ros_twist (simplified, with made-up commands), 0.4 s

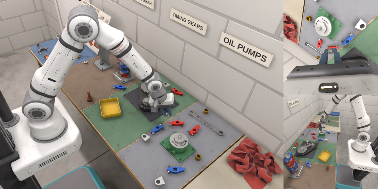R 561 -241 169, 33 -16 -93, -61 71 -34, 18. Base. Camera 0 -792 1009, 43 59 -68, 81 -58 1

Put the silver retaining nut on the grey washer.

twist: {linear: {x: 0.097, y: 0.176, z: 0.000}, angular: {x: -0.27, y: 0.07, z: 1.06}}
gripper: {position: 0.000}
cmd_vel: {linear: {x: 0.000, y: 0.000}, angular: {z: 0.000}}
